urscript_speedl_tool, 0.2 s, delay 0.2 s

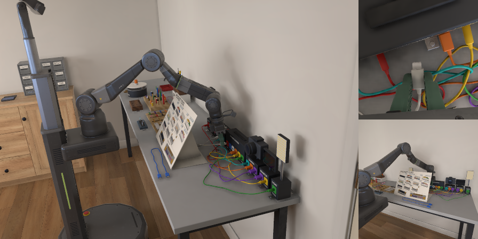R 170 743 1517, 17 99 1, 6 0 -100, 16. Base. Camera 1619, -3 37 93, 100 7 0

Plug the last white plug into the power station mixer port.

speedl(in_tool([-0.004, 0.010, 0.070, 0.01, 0.03, -0.09]), a=5)
rq_move(255)
set_base([0.000, 0.000, 0.00])
